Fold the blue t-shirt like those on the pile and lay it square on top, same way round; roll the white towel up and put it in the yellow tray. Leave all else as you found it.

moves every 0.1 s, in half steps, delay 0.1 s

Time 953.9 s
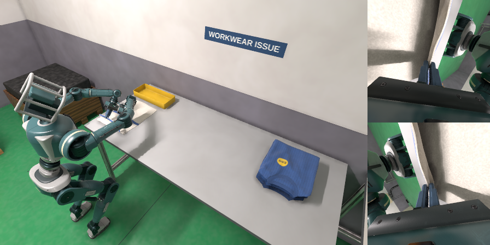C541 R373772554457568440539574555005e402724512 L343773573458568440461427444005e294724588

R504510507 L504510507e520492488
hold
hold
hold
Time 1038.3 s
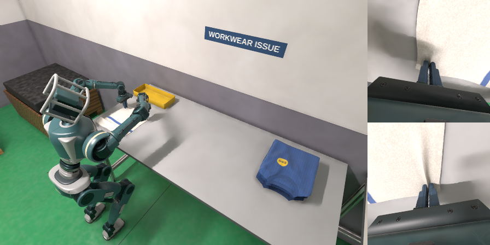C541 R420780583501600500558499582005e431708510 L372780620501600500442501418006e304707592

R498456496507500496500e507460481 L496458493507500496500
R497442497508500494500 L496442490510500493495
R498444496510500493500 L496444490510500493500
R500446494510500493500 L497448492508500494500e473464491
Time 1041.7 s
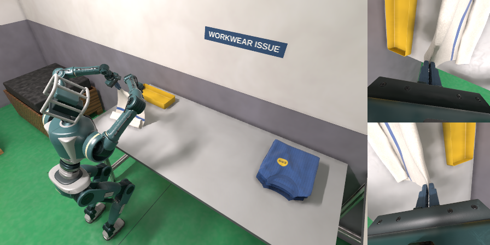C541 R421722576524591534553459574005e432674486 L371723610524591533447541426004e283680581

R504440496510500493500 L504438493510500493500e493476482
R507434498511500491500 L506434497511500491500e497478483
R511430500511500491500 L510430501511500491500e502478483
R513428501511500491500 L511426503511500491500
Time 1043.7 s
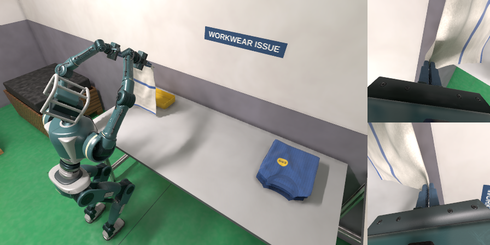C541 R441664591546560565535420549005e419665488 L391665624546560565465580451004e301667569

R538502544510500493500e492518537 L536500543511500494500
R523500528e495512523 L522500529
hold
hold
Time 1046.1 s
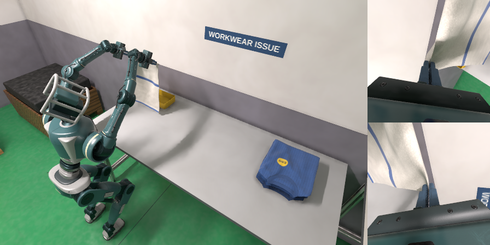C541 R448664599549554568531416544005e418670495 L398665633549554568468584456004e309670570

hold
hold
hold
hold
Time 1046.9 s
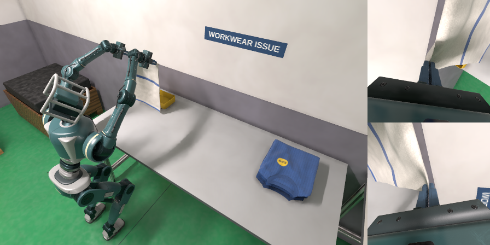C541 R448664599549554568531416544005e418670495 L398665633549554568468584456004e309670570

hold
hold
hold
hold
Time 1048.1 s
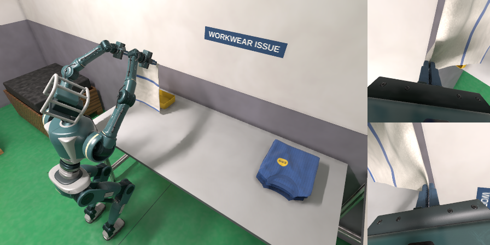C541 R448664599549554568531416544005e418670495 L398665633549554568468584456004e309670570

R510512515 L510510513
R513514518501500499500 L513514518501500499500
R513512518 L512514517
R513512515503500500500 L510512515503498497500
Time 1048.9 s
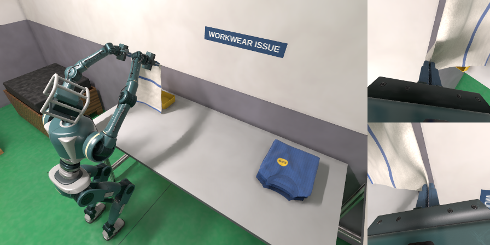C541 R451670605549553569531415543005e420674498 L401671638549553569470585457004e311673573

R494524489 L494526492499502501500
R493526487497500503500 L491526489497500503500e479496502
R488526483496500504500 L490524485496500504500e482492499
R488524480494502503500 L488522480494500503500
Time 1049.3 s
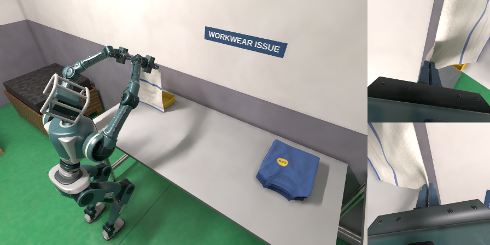C541 R450675603548555568532416545005e423673495 L400676636548555568468584455004e307673574

R487524482494500503500 L487524482494500503500
R488524483494500503500 L488526483494500503500
R488526480496500504500e509492481 L488526480494500503500
R482532475493500507500e508490477 L482532475493500504500
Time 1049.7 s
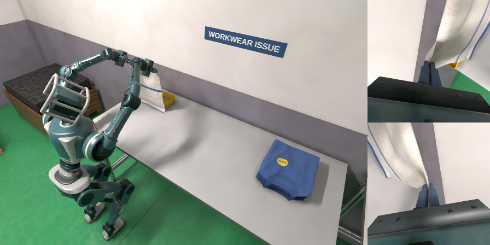C541 R447681599547559566534419548005e426672491 L397682632547559566466581452004e303673574

R475540468490500507500 L477540469490500507500
R474544464487500507500 L475544465489500509500
R474544464487500507500 L477546464489500509500
R475542465489500509500 L477546464486500509500e476498502
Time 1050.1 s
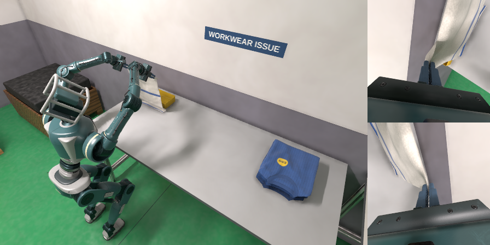C541 R442690592544566561538425554005e429670484 L392691625543566562462576446004e295673576

R475542465489500509500 L475544465486500509500
R475544462486500509500 L475544465489500509500
R474544464486500509500 L477544464489500509500
R474544464489500509500 L475544465486500509500
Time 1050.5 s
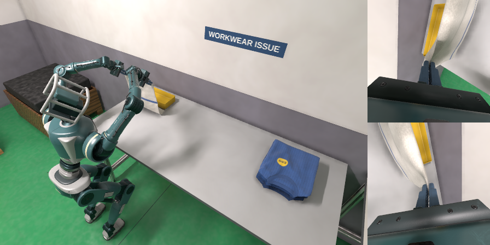C541 R437699585540573556542431559005e432670481 L387700618540572557458569441004e292673576

R475544465489500509500e507500484 L475544465486502509500
R475544465486500509500 L475546465486500509500
R474544464486500509500 L475546462487500510500e486502500
R474546464487500510500 L475546462487500510500e487500502
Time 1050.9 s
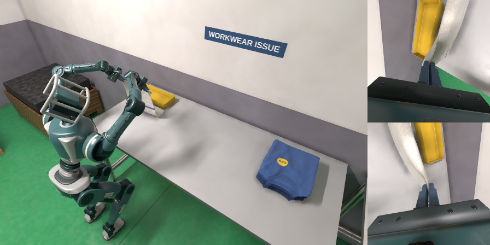C541 R432708577535580549546439565005e434671478 L382709610535579549454561435004e287675578

R474546464487500510500 L475546462485500510500e489504503
R474546464485500510500 L475548465485500510500
R474544464485500510500 L475546465485500510500
R474544464486500509500 L474546464486500509500
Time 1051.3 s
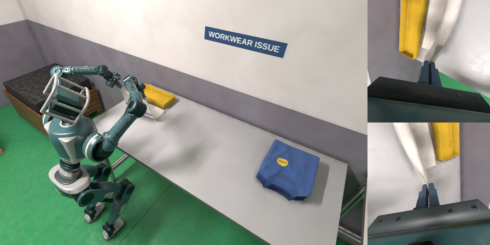C541 R426719569529586541550450570005e436672475 L376719602529586541450551430004e285676578

R474544464486500509500 L474546464486500509500
R474544464487500510500e507506496 L474546464486500512500
R474544464487500510500e507504496 L475546462486500512500
R475544462486500509500e507508498 L475544462486500509500
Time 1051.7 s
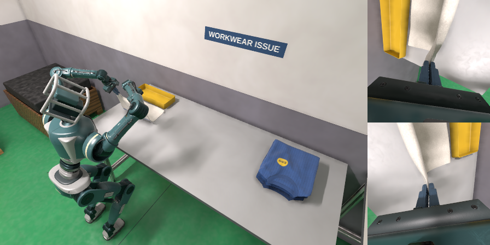C541 R420730560522592531554462575005e439674474 L370731593522592531447538424004e282678580

R475544462485500510500e508510500 L475544465486500509500
R478540468487500510500 L478542468486500509500
R480536472489500509500 L481536471487500510500
R481534474487500507500 L481534474489500509500e500504503
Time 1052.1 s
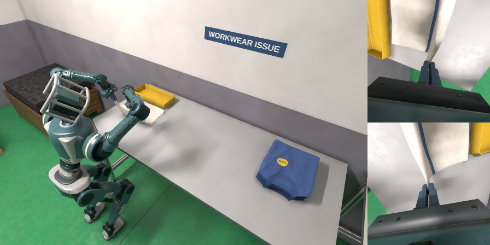C541 R415738554516596523556472578005e440675474 L365739587517596523445529422004e281680581

R481532474487500507500 L481534474487502507500e500504503
R480534472489500509500 L481534474487502507500
R481534474489500509500 L481534474489500509500
R481532474487500510500 L481534474487500510500
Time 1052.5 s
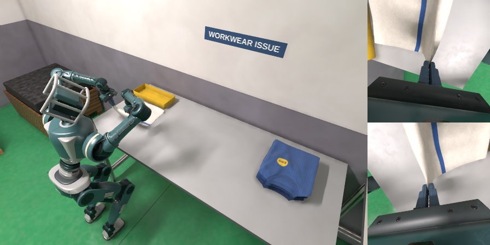C541 R411746548511598515557482580005e442678475 L361747581511598515443518420004e281682582

R480532472487500510500 L481534474486500509500
R481532474489500509500 L481534474486500509500
R481532474487500507500e502508507 L481532474489500509500
R482532475486500509500e502508510 L482532475487500510500
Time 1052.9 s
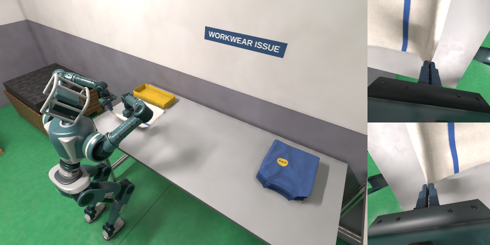C541 R406754541503600505558494581004e444681476 L356755574503600505442506419004e281686585

R484528479485500510500 L484530476485500510500
R484528479486500512500 L485528478483500512500
R485526481487500510500 L485526481485500510500
R493516487492500506500 L491516489
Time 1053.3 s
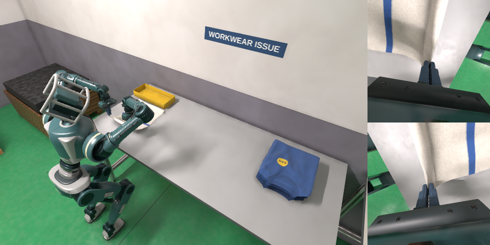C541 R403760536496600494558507581004e445685479 L353761569496600494442492419004e283689587

L497506497496500502500
hold
hold
hold
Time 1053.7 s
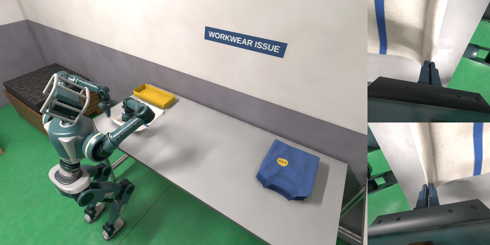C541 R402762535494599492558510581004e445685479 L352763568494599491442489419004e283690587

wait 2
R502502504492500506500 L501502501493500507500
R504504507483500512500 L503504506486500512500
R507504510481500515500 L506504508482500513500e523508505
R506504508482500513500 L504504507482500513500
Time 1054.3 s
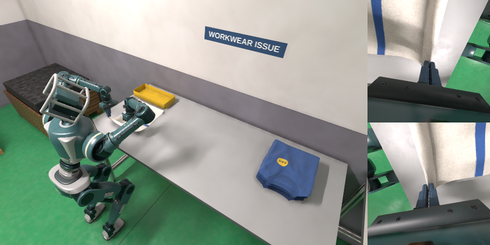C541 R403762536490599486557517580004e445688481 L352763569490599486443483420004e285691588

R507504507483500512500 L504504507482500513500
R509504508482500513500 L503506508482500513500
R507502510482500513500 L503504508482500513500
R507502510483498512500e492518526 L504504507482500513500
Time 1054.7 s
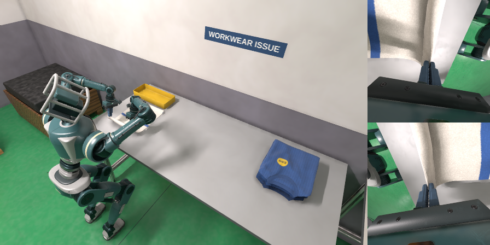C541 R405763538479593471555536576004e445694488 L353764571479594471446465424004e292695589

R504508504483500512500e493518524 L502508504483500512500
R501512501483500512500e496522521 L499512501483500512500
R500514500485500513500e498524520 L499514499483500512500
R499514499485500513500 L499514499483500512500
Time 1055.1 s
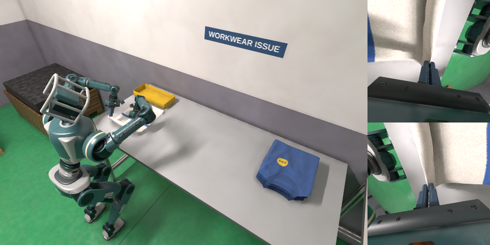C541 R405765539471587460550549571004e444699493 L354766571471587460450450429004e297699591

R500514500483500512500 L500514500483500512500
R500512500485500510500 L500514500485500510500
R500512500486500509500 L500514500487500510500
R500512500489500509500 L500512500489500509500
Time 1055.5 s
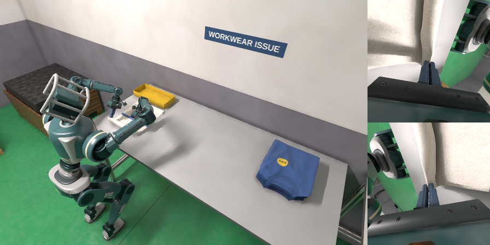C541 R405768539465580451546560565004e444703496 L354769571465580451454440435004e301703591

R501512501490500507500 L501512501490500507500
R502512504492500506500 L503512503492500506500
R503512506493500504500 L503512506492500506500e518510498
R506512508493500504500 L504512507493500504500
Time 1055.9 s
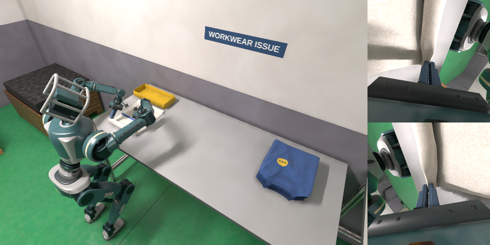C541 R405771540461574445543568560004e442708499 L354771572461574445457433440004e305707592

R507512510493500504500 L506512508493500504500
R507510510494500503500 L507512510494500503500
R509510511497500503500 L507510513497500503500
R509510511 L507510513497500503500
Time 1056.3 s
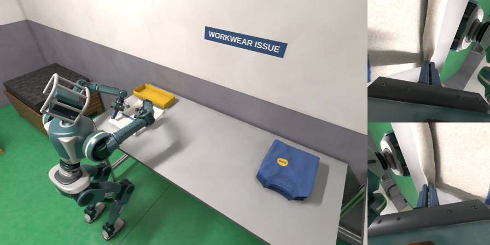C541 R407773541458570442541572557004e441712502 L356774574459570441459428443004e308710591

R507510513499500501500 L509510511
R507508510 L507508510499500501500
R507506510499500501500 L507506510
R506506508 L506506508
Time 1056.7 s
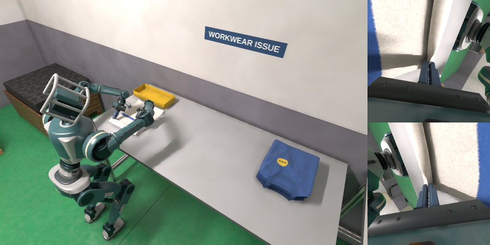C541 R409775544458569441540573556004e439715505 L357776576458568440460427444004e311713591

R506506508 L506506508
R506506508 L504506507
hold
L501500501
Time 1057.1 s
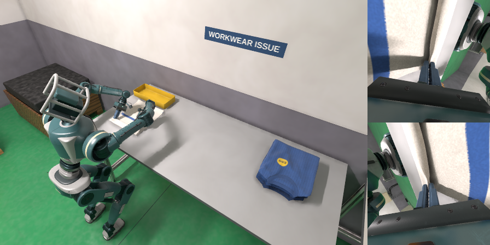C541 R410776546457568441539573556004e437717506 L359777578458568441461427444004e314714591

hold
hold
R499496499500500500515 L499498499500500500514
R497494497500500500516 L497494497500500500516
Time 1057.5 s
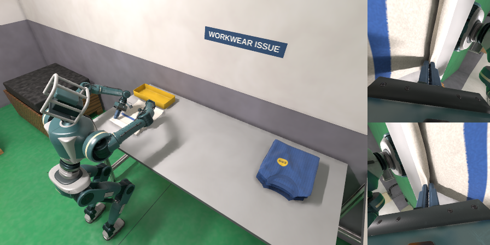C541 R410776546457568441539573556010e438717506 L359777578458569441460427444007e313714591

R499492499501500499500e500486497 L499490499501500499500
R500490500503500497504 L500490500503500497507
R503486503507500496500 L503488503507500496500
R506486506510500493503 L504486507510500493503
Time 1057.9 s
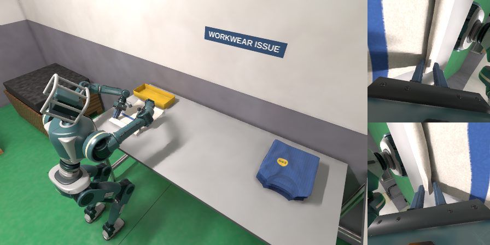C541 R410774546459570442540571557023e438715506 L358775578459570442459429443023e312713591

R506486508511500491500 L506486508510500493500e491474497
R506488508511500491500 L504488507513500493500
R503490503517500488500 L503488503517500488500
R497490497522500485503 L499488499521500484503
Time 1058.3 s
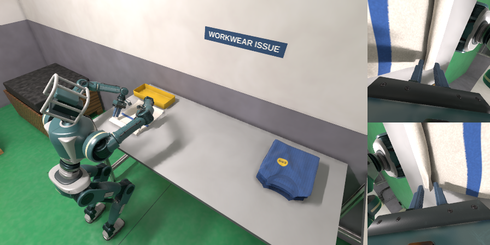C541 R411771547465579450546561564026e440708502 L360772579464579450454439436026e309706591

R496488496524500484500 L497488497522500483500
R497490494522500483500e512458467 L498488496524500484500
R498490496522500483500e509458467 L498490496524500484500
R498490496524500484503e508462469 L498490496522500483503
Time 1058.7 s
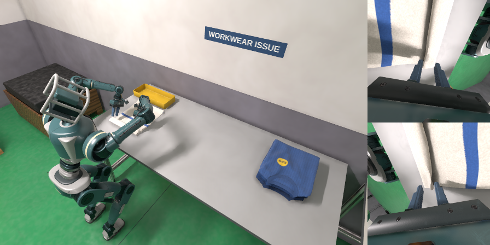C541 R411769546474589463552545573029e442702497 L359770579474589463448455427029e302701591

R497490497524500484500 L497488497522500483500
R497490494522500483500 L497488497524500484500
R494496492522500483500 L496494490522500485500e467472491
R491504486522500485500 L491502486521500484500e467474491
